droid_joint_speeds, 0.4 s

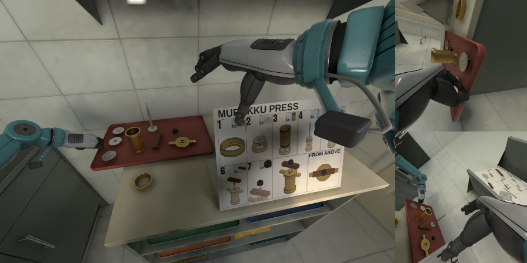R joints 97 46 -41 142 66 -85 47, 424 -98 330, 49 21 -85, 63 58 51, 96, tips 15 -12 123, 21 106 124, 4 106 125. L joints 70 46 -53 62 103 -58 -103, 672 322 20, 58 0 -82, -1 100 -1, 0, tips 17 -41 123, 19 -53 125, 6 -45 63. Torso joints 232. Base. Head -10 40. Camera 183 -15 456, 75 -13 -64, -17 -98 0

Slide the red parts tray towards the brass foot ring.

[0.00, 0.00, 0.00, 0.00, 0.00, 0.00, 0.00, 0.00, 0.000, 0.000, 0.000, 0.000, 0.000, 0.000, 0.000, 0.000, 0.000, 0.00, 0.00, 0.00, 0.00, 0.00, 0.00, 0.00, 1.00, -0.002, 0.042, 0.017, -0.006, -0.047, 0.022, 0.000, 0.000, 0.000, 0.000, 0.000, 0.000, 0.000, 0.00, 0.00]
